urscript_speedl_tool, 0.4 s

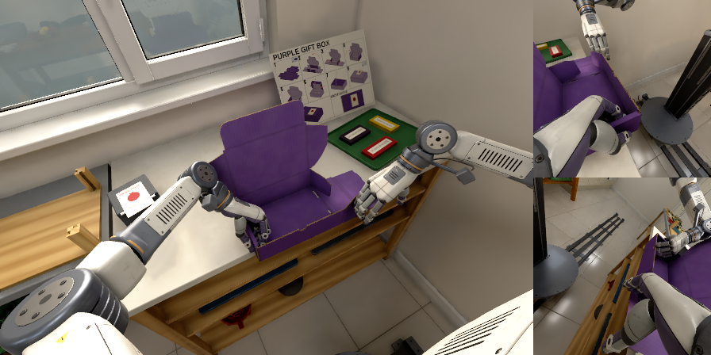R 264 562 388, 4 100 2, -91 5 -41, 96, tips 15 -12 123, 21 106 124, 4 106 125, -13 107 122, -27 104 102. L -81 564 300, 5 86 -51, -95 -11 -30, 4, tips 18 -38 123, 24 -57 125, 4 -57 124, -12 -56 119, -27 -58 109. Base. Camera 1440, -7 72 69, 100 9 0

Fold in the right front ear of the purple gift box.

speedl(in_tool([-0.165, 0.093, -0.005, 0.00, 0.00, 0.00]), a=5) # right
rq_move(0) # right
set_thumb([0.000, 0.000, 0.000]) # right
set_index([0.000, 0.000, 0.000]) # right
set_middle([0.000, 0.000, 0.000]) # right
set_ring([0.000, 0.000, 0.000]) # right
set_little([0.000, 0.000, 0.000]) # right
speedl(in_tool([0.000, 0.000, 0.000, 0.00, 0.00, 0.00]), a=5) # left
rq_move(255) # left
set_thumb([0.000, 0.000, 0.000]) # left
set_index([0.000, 0.000, 0.000]) # left
set_middle([0.000, 0.000, 0.000]) # left
set_ring([0.000, 0.000, 0.000]) # left
set_little([0.000, 0.000, 0.000]) # left
set_base([0.000, 0.000, 0.000])
